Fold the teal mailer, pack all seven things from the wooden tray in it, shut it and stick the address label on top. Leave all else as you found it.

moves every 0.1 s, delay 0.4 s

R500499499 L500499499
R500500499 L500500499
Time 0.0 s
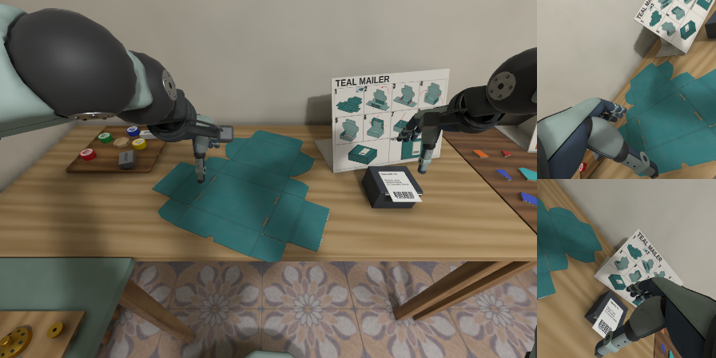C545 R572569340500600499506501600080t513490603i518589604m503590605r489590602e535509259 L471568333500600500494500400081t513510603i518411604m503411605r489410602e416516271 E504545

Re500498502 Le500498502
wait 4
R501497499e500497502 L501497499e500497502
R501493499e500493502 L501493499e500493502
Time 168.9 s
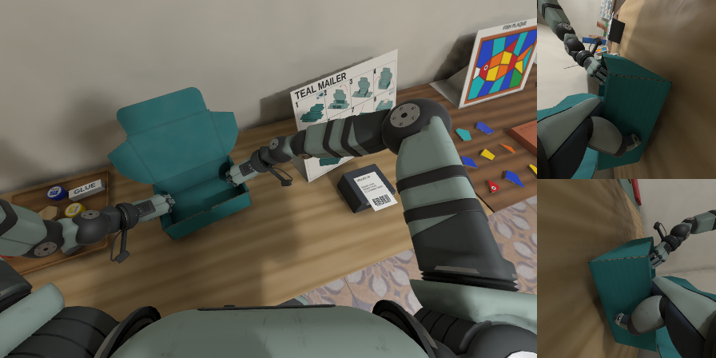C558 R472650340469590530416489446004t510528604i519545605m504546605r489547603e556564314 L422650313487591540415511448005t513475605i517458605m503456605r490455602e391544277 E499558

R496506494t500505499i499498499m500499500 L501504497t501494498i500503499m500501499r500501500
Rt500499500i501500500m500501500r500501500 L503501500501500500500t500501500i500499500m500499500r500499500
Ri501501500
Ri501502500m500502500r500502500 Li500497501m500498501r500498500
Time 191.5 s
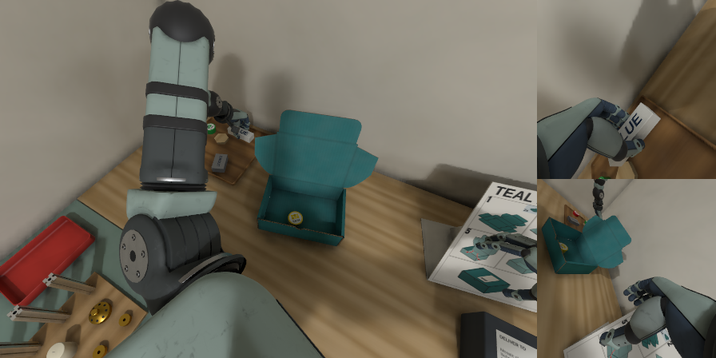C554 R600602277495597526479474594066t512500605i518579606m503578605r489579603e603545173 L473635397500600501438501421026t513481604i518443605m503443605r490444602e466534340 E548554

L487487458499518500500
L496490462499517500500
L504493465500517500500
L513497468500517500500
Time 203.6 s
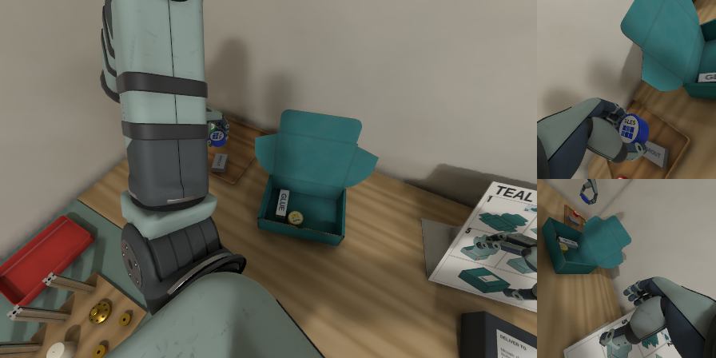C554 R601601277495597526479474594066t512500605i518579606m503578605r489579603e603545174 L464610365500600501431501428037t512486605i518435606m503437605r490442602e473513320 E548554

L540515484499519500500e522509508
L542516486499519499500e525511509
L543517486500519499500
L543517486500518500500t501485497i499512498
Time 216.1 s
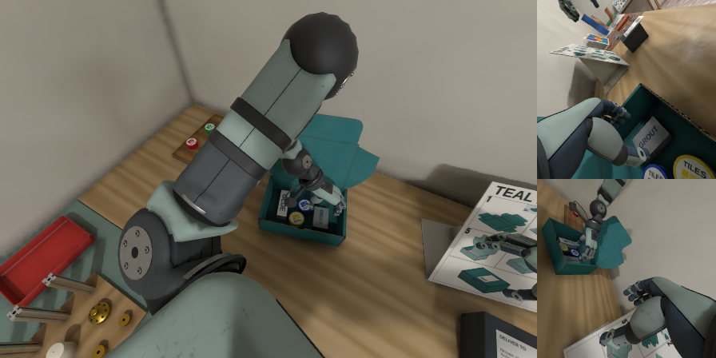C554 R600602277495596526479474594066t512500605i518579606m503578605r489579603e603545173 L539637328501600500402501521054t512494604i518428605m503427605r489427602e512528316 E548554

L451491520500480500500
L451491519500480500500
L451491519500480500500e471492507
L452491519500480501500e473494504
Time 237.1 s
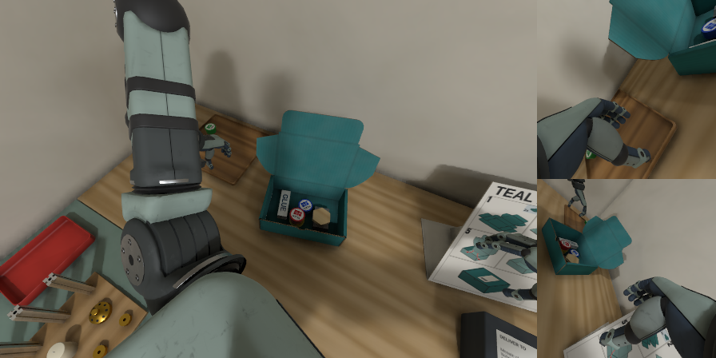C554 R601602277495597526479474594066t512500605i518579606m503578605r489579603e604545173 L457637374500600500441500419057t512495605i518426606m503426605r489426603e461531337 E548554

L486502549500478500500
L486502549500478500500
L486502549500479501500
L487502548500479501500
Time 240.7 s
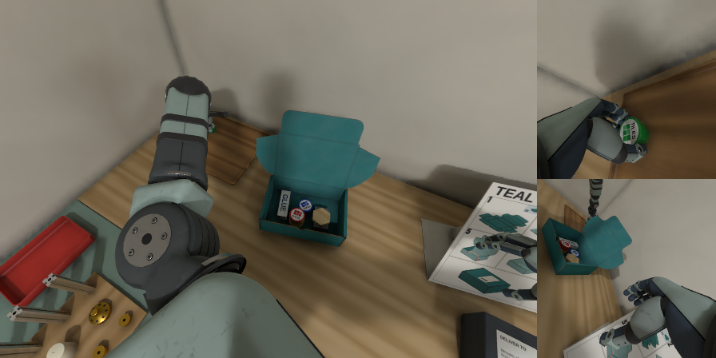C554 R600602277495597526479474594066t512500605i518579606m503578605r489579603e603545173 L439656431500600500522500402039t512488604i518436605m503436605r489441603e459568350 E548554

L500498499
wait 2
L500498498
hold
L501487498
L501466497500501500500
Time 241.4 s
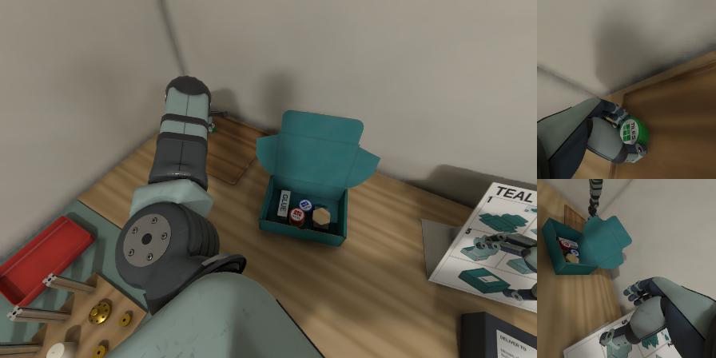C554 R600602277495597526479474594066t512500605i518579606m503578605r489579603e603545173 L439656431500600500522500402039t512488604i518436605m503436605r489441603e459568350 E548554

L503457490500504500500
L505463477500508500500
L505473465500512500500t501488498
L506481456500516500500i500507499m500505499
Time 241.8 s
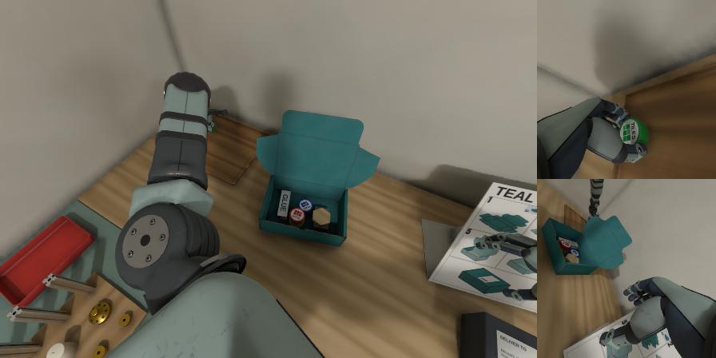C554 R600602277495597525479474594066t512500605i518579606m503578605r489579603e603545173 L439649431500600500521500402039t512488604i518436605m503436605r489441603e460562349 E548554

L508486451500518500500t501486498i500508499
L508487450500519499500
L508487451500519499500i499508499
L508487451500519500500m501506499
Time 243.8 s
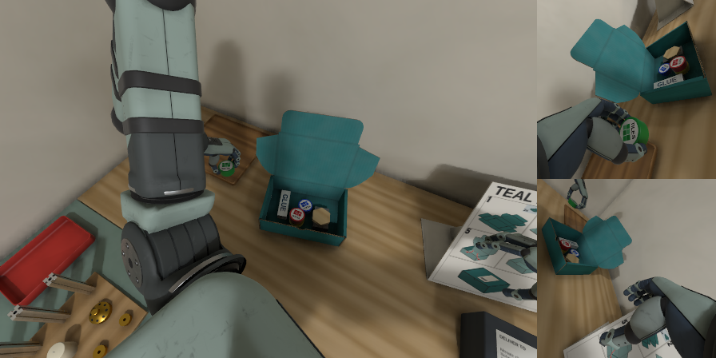C554 R601602277495597526479474594066t512500605i518579606m503578605r489579603e604545174 L474624350500600500412500453039t513487604i518436605m504436605r489441603e471519327 E548554

L547505490500518499500
L547506490500518500500e535509494
L546506490500518500500e534510493
L546505490500518499500e531510492
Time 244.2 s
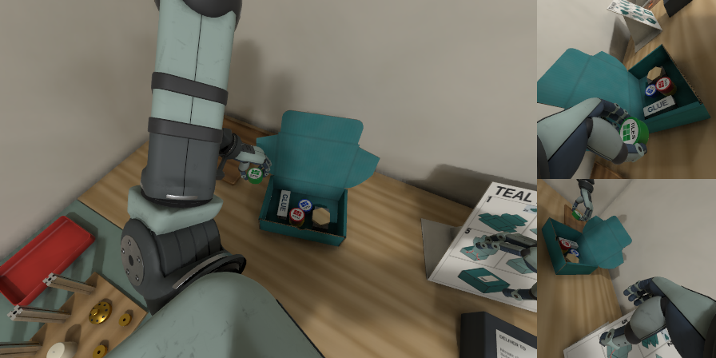C554 R600602277495597526479474594066t512500605i518579606m503578605r489579603e603545173 L498627346500600500401500483039t513487604i518436605m504436605r489441603e484521326 E548554

L543509491500517499500
L537515492500514499500
L525526495500510499500
L511539498501505500500
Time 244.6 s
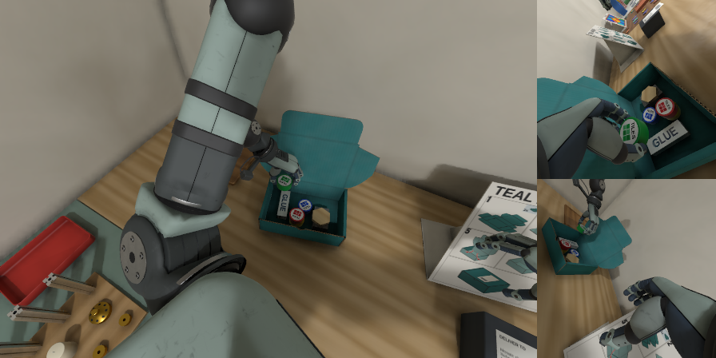C554 R600602277495597526479474594066t512500605i518579606m503578605r489579603e603545173 L516630342500600500400500508039t513487604i518436605m504436605r489441603e498524323 E548554

L502540500
L499528500500500499500
L498515499t500493499i500504499m500503499
L499505499t500501500i500501500m500501500
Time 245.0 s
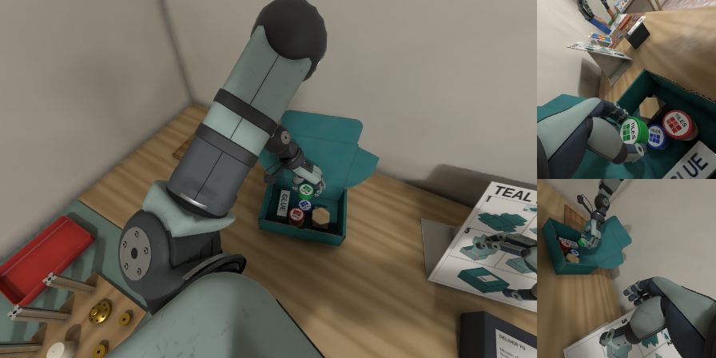C554 R600602277495597526479474594066t512500605i518579606m503578605r489579603e603545173 L528644340500600500403500523039t513487604i518436605m504436605r489441603e507535326 E548554

Li500499500m500499500r500499500
hold
Lt500499500i500499500m500499500r500498500
Lt500501500i500499500m500498500r500498500
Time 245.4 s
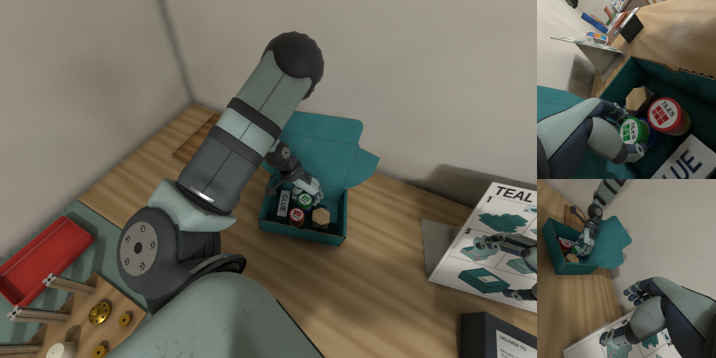C554 R600602277495597526479474594066t512500605i518579606m503578605r489579603e603545173 L528650340501600500403501523040t512488604i518435605m503436605r489441603e508542330 E548554

Lt500504500i500495500m500494500r500495500
Lt500507500i500493500m500493500r500490500
Lt500504500r500489500
hold
hold
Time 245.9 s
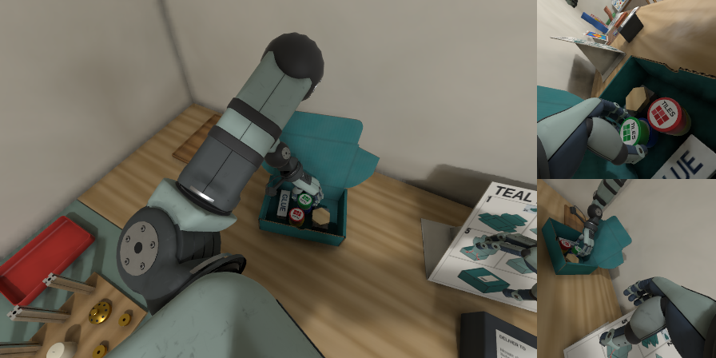C554 R600602277495597526479474594066t512500605i518579606m503578605r489579603e603545173 L528650340501600500403501523044t512490604i518433605m503433606r489439603e508542330 E548554

hold
hold
hold
hold
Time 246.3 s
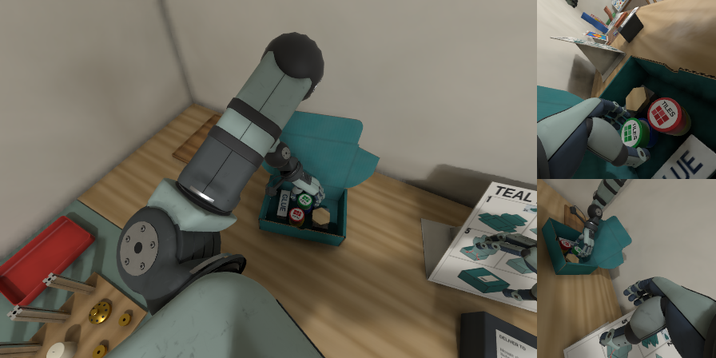C554 R600602277495597526479474594066t512500605i518579606m503578605r489579603e603545173 L528650340501600500403501523055t512494604i518427605m503427606r489427603e508542330 E548554

hold
L498500500
hold
L498500500
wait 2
R500499498 L499485500
L499471500
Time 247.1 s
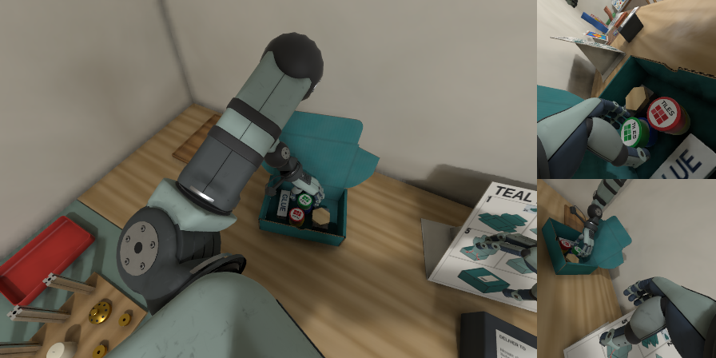C554 R600602277495597526479474594066t512500605i518579606m503578605r489579603e603545173 L528651340501600500403501523055t512494604i518427605m503427605r489427603e507542331 E548554

L499464498
R499500498 L499463497500499499500t500501500i500499500m500499500r500499500
L497463495499496496500t500504500i500496500m500495500r500495500
L495464492498492493500t500505500i500495500m500494500r500494500e485475486
L494465489498489490500
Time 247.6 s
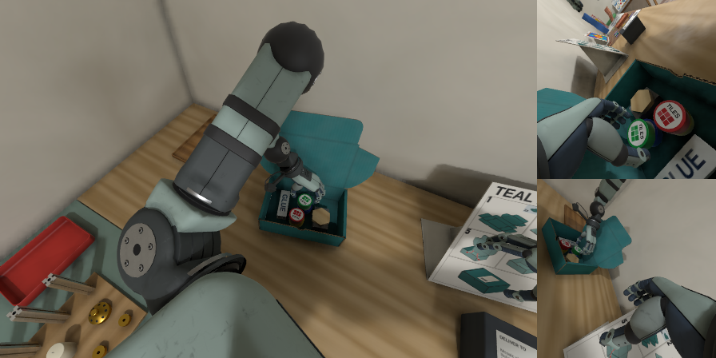C554 R601602277495597526479474594066t512500605i518579606m503578605r489579603e603545173 L528642340501600500403501523055t512494604i518427605m503427606r489427603e506533326 E548554

L493468487499488488500
L495480491499492492500
L498493497
hold
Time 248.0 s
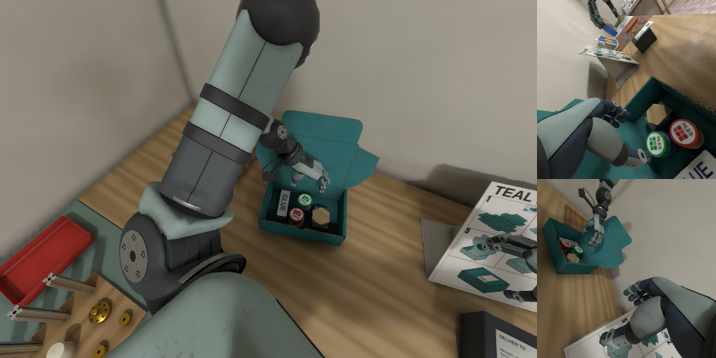C554 R601602277495597526479474594066t512500605i518579606m503578605r489579603e603545173 L527626337508600499401508515064t512498604i518423605m503422606r489422603e499522320 E548554

hold
hold
hold
R497498499 L497499499
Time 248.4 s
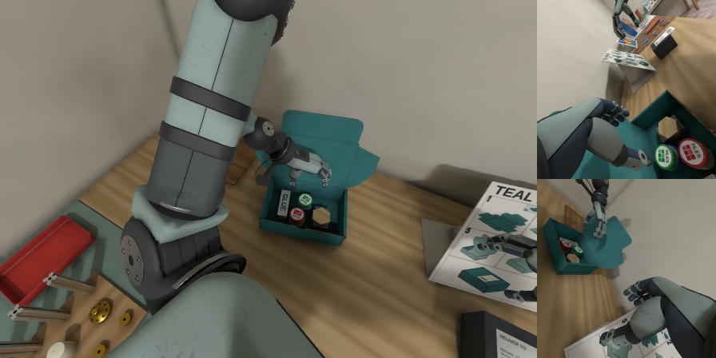C554 R601602277495597526479474594066t512500605i518579606m503578605r489579603e603545173 L526619335518598499402518505066t512499604i518422605m503421605r489421603e495518318 E548554

hold
R498499499
hold
hold
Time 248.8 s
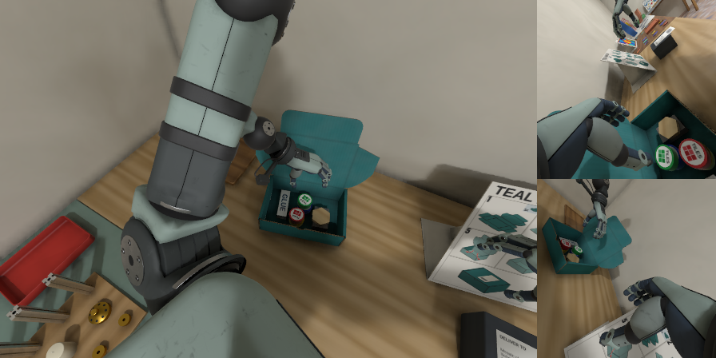C554 R600601277495597526479474594066t512500605i518579606m503578605r489579603e603545173 L526619335518598499402518505066t512499604i518422605m503421605r489421603e494518318 E548554

hold
B500499503
B499498512
B498496526
B497493539
B496491550
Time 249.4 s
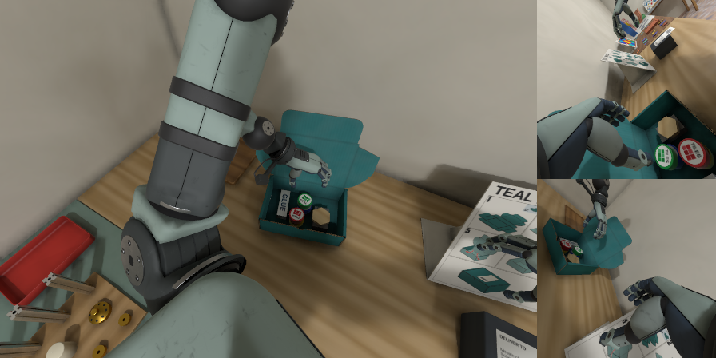C554 R600601276495597526479474594066t512500605i518579606m503578605r489579603e603545173 L526619335518598499402518505066t512499604i518422605m503421605r489421603e494518318 E548554

B495490559
B495489566
B494488571
B494487574
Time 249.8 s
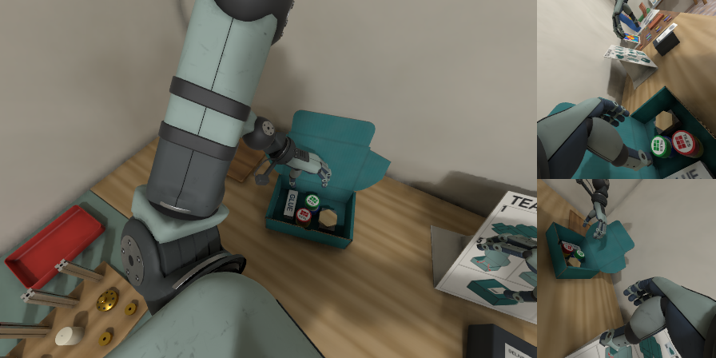C554 R600601276495597526479474594066t512500605i518579606m503578605r489579603e604545174 L526619335518598499402518505066t512499604i518422605m503421605r489421603e492518318 E548554

B495487574
B495488570
B495489564
B496490556
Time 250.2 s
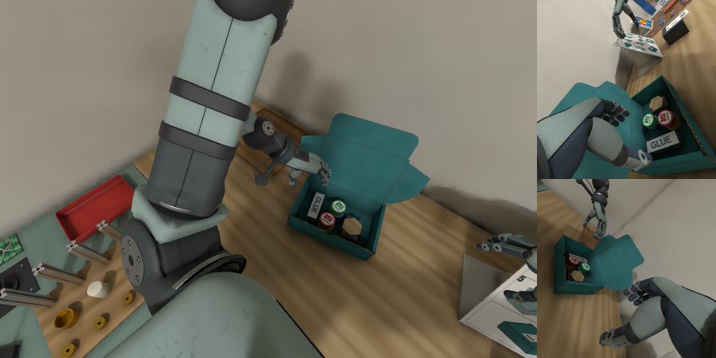C554 R600601276495597526479474594066t512500605i518579606m503578605r489579603e604545175 L526619335518598499402518505066t512499604i518422605m503421605r489421603e492518318 E548554

B496492547
B497494535
B498496522
hold
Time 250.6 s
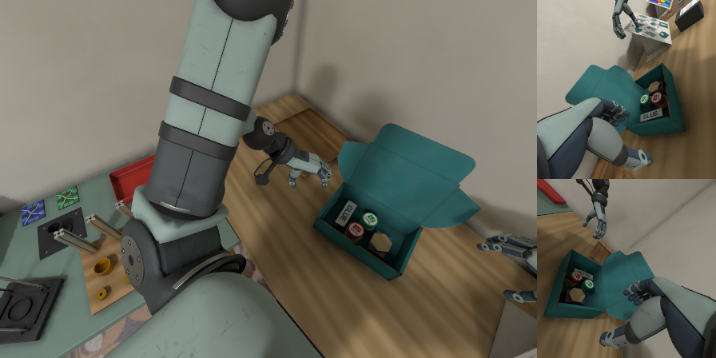C554 R600601277495597526479474594066t512500605i518579606m503578605r489579603e604545175 L526619335518598499402518505066t512499604i518422605m503421605r489421603e493518318 E548554

hold
hold
hold
hold
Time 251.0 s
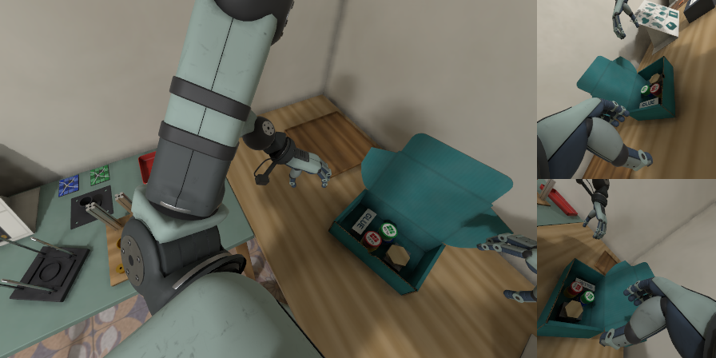C554 R600601277495597526479474594066t512500605i518579606m503578605r489579603e603545173 L526619335518598499402518505066t512499604i518422605m503421605r489421603e494518319 E548554

E499500
E483500
E454499
E420499
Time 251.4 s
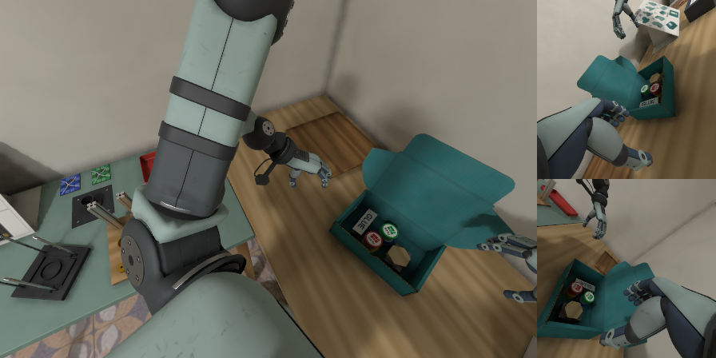C554 R600601276495597526479474594066t512500605i518579606m503578605r489579603e603545173 L526619335518598499402518505066t512499604i518422605m503421605r489421603e494518318 E548554

E392498
E377498
E378498
E395498
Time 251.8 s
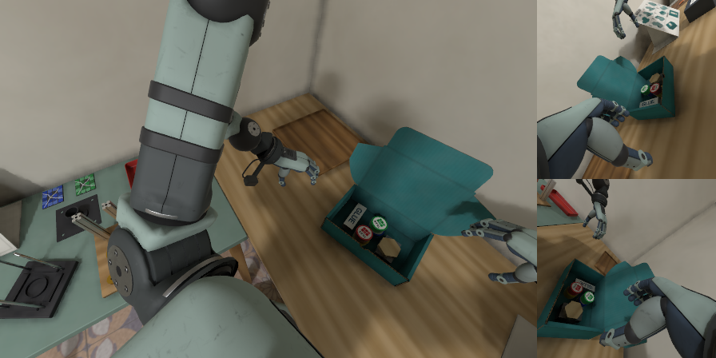C554 R589601297490597524459474588066t512500605i518579606m503578605r489579603e614545196 L504619338517598503403518484066t512499604i518422605m503421605r489421603e476518315 E535554

E427499
hold
hold
hold
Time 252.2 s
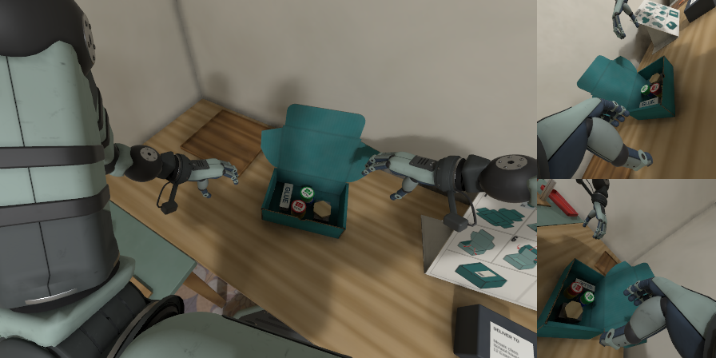C553 R552602330480597517425474561066t512500605i518579606m503578605r489579603e619545250 L458619328514598510420518443066t512499604i518422605m503421605r489421603e443518296 E509554

hold
hold
hold
hold
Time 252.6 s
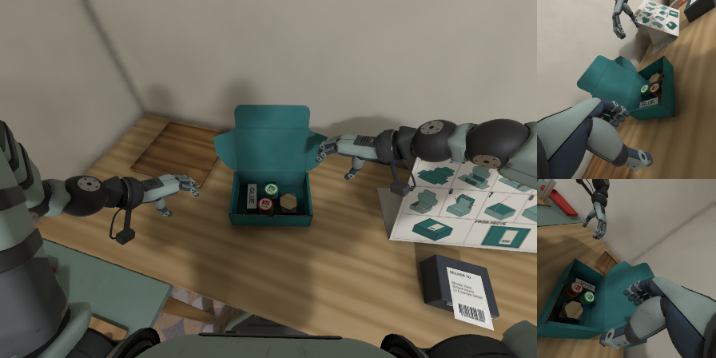C553 R538602336478597514417474550066t512500605i518579606m503578605r489579603e616545267 L445619322513598512429518432066t512499604i518422605m503421605r489421603e435518287 E501554

R495492506 L517499508506497496500
R491484513 L534498517511494492500
R490482515500500499500 L539499521512494490500
R490482516 L540499521513494490500e491518515
R490481515 L540498520514493490500e486522516
R490481514499500500500 L540498519513493490500e488528519
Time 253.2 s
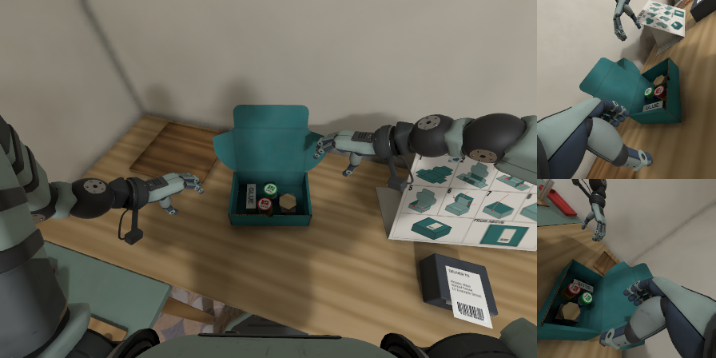C553 R536598339478597514417474550066t512500605i518579606m503578605r489579603e613543269 L453619326518596521433527431066t512499604i518422605m503421605r489421603e435520289 E501554

R490482515 L540498520513494490500e485535521
R490482515500500499500 L541499521514494490500e483545524
R490482515 L541499521514493490500e480556524
R490482515 L540499521513493489500e483565522
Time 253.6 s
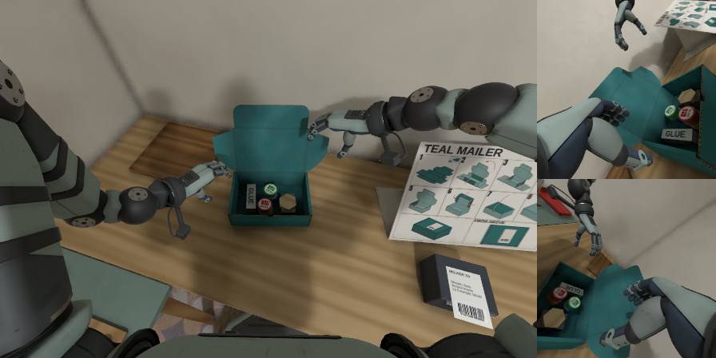C553 R532590346479597513417475550066t512500605i518579606m503578605r489579603e607537274 L471618336529587541446550433066t512499604i518422605m503421605r489421603e431529296 E501554

R491482515 L540498521514494489500e494573520
R490483516500500499500 L537498519513494491500e505569515
R487494522 L522499511508496494500e506544507
R483505528499500499500 L507500503
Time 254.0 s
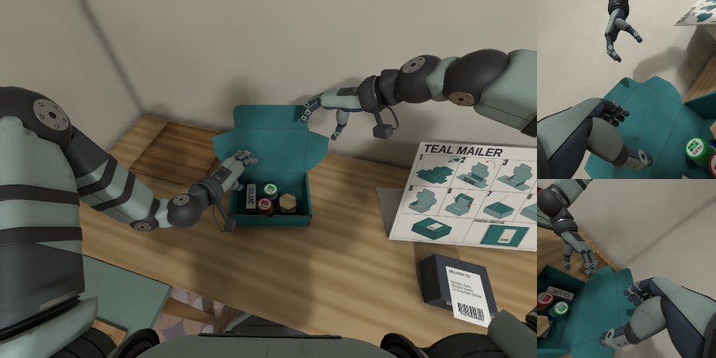C553 R528582354480597513417476550066t512500605i518579606m503578605r489579603e601533278 L492618347537569562463572441066t512499604i518422605m503421605r489421603e424552306 E501554

R481509530
R480509531500500499500
R481509531
R482509529500500499500
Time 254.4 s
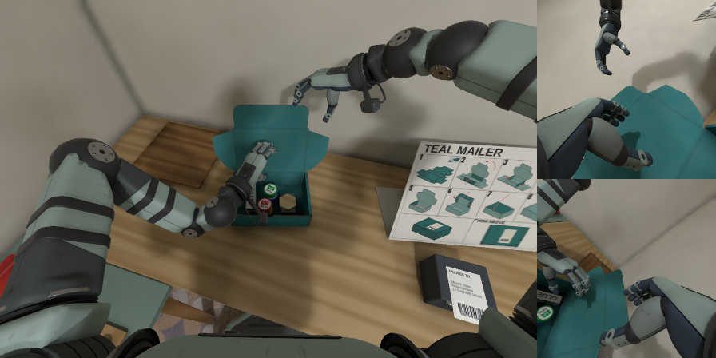C553 R521581365481598511416478550066t512500605i518579606m503578605r489579603e591532286 L500617352538561570471580447066t512499604i518422605m503421605r489421603e425571310 E501554

R489505517
hold
hold
hold
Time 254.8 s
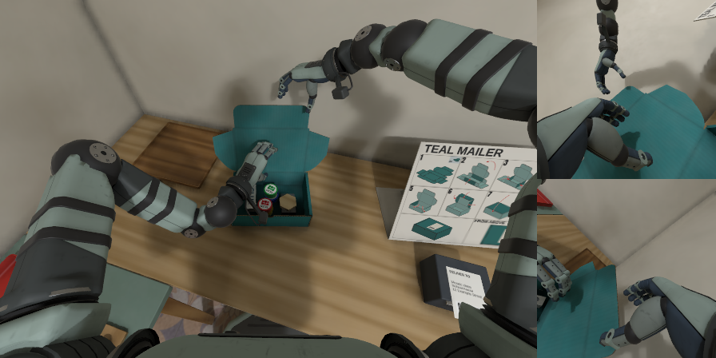C553 R514585377482598510416479550066t512500605i518579606m503578605r489579603e577536297 L500617352539560570471580447066t512499604i518422605m503421605r489421603e425571309 E501554

hold
hold
R500500500
R500500501 L500499500
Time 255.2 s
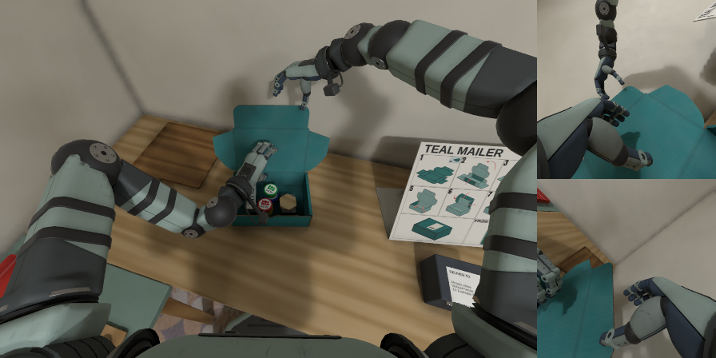C553 R513585378482598511416479550066t513500605i518579606m503578605r489579603e575537298 L500617352539560570471580447066t512499604i518422605m503421605r489421603e425571310 E501554

R501500500
hold
hold
hold
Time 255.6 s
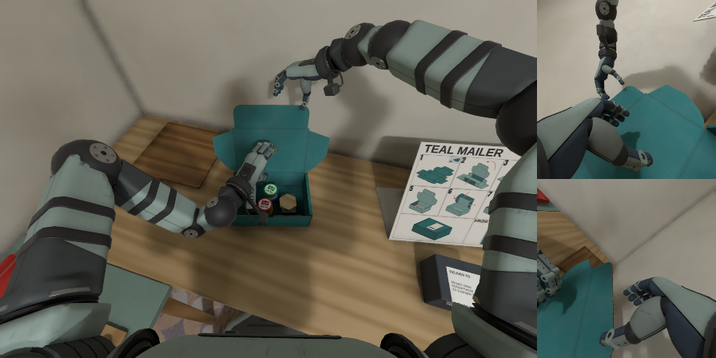C553 R513585379482598511416479550066t513500605i518579606m503578605r489579603e575537298 L500617352539560570471580447066t512499604i518422605m503421605r489421603e425571309 E501554

R499516498 L502501519e494498497
R499531495 L503502537501499500500e495496498
R499523486500499500500 L501502530e498496500
R500505476 L501500511
R500496469
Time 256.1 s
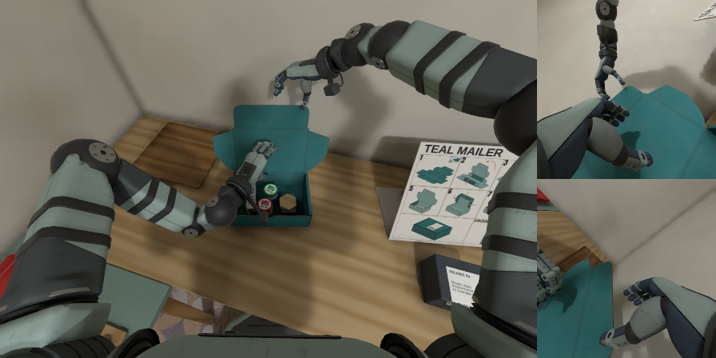C553 R513588379482598511416479550066t512500605i518579606m503578605r489579603e576538299 L501618356539560570471580447066t512499604i518422605m503421605r489421603e424571310 E501554

R499498467i501498500 L499499498
R499504470 L499502500499500501500r499497500
R499511474i502497500 L499506501
R498517476i503495500e513505496 L498511499
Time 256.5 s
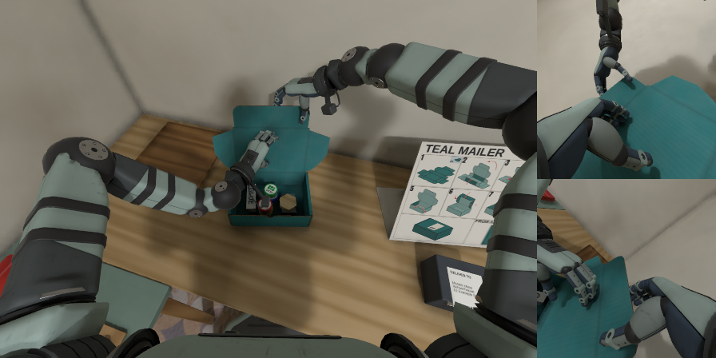C553 R513593371482598511416479550067t512500605i516580605m503578605r489579603e582537295 L501617364538559571472580448066t512499604i518422605m503421605r490423602e424569309 E501554

R498521477i503493501 L498514494r498498500
R495524481i503492501 L495513484
R492525485 L490511473e491520497
R491523490i501493501 L483510465498502501500r499500500e472526488
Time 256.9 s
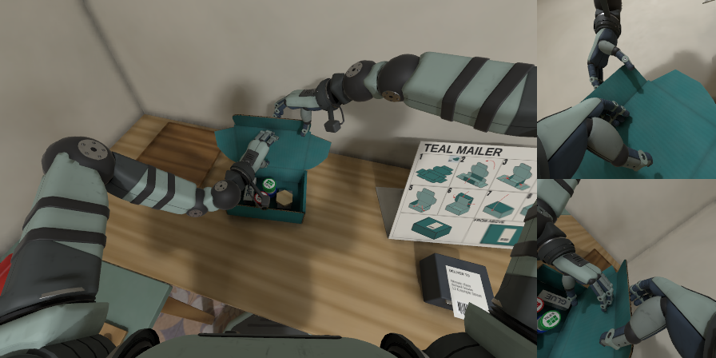C553 R513596360482598512416478550068t512500605i516583604m503578605r489579603e589536292 L501619363538560571471580448066t512500604i518422605m503421605r491420602e424571310 E501554

R492521495i501494501m501501500 L476511461497505501500r500501500e457526479
R494521498t498502500i500500501 L471512462496508502500e450518471
R497522501i499503500 L468513465495510503500r501501500e451503468
R499526506i499504500 L462506475494512505500e453473467
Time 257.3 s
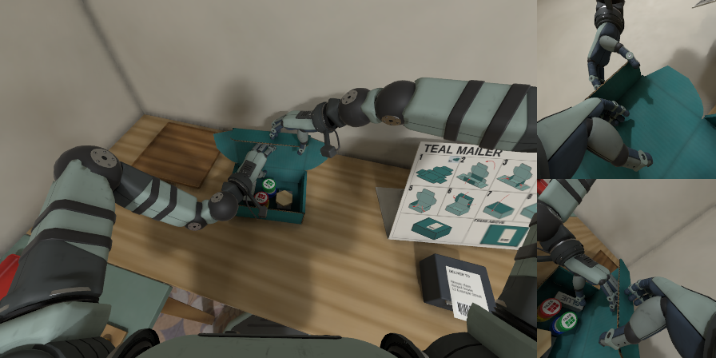C553 R511603354481597512416477550066t514498605i518578605m502578605r489579603e590539292 L498624355538561570470579447066t512500604i518422605m503421605r489419602e418579307 E501554

R501527511 L458499486492514507500e454451460
R502517508r500496501 L456495495490514508500e462447456
R504504501r500496500 L455494502490514508500
R515490493r500496500 L456494507491514508500
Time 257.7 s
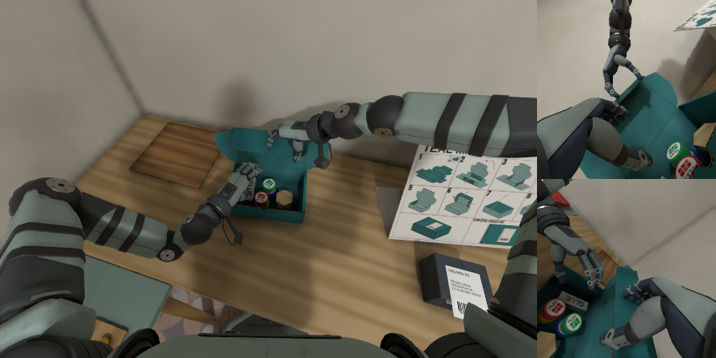C553 R509610355481597513416477549065t512500605i518577606m504579605r489582602e589543296 L486629339543567560460574446066t512500604i518422605m503421605r489420602e398579295 E501554

R529479490 L458494511492513509500
R537475491 L462494514493513510500
R540476495 L466494516493513510500
R542479500 L471495519494513510500
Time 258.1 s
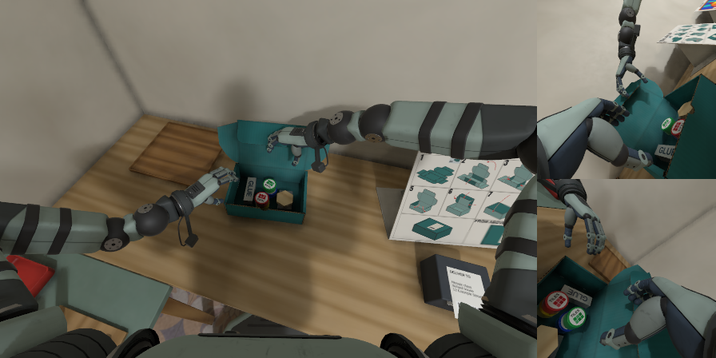C553 R511615356482598511415479549066t512500605i518579606m504579605r490580602e591543295 L466628337546579542441562448066t512500604i518422605m503421605r490421602e385560276 E501554

R544482504 L475496522495513510500
R546487508m499500500 L481495526496513510500
R546492509r500500501 L487495530496513509500
R544498510r500501500 L493495532497514509500
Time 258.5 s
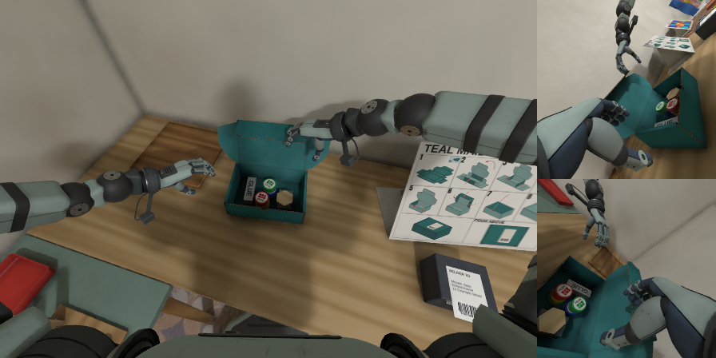C553 R526604354482598511415479549066t512500605i518579606m504579605r490578602e601540284 L449626344540588524424547455066t512500604i518422605m503421605r490421602e386551275 E501554

R541504511500498499500r500502500e505510501 L497495533498514509500
R531513513499494498500 L500497529498511507500
R522522514498491497500 L501498525499509505500
R512529515498487495500 L501500520500508503500
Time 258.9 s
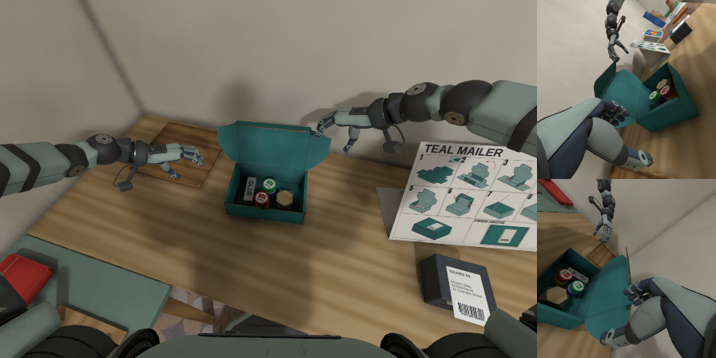C553 R549600358482598511416479549066t512500605i518579606m503579605r490578603e606541278 L441624357529595509409531472066t512500604i518422605m503421605r490421602e396550287 E501554

R507533517499485494500 L502501517500507502500
R505534517499484494500 L503501517500506501500
R504532515498485495500 L503501515500506501500
R502520508499491497500 L502501508
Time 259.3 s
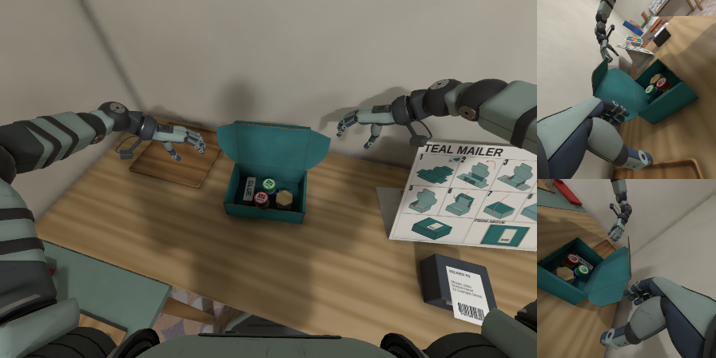C553 R559609364485599506409484538066t512500605i518579606m503579605r490579602e602546286 L441623369522597503404523486066t512500604i518422605m503421605r490421602e405558298 E501554

R501507501
hold
hold
hold
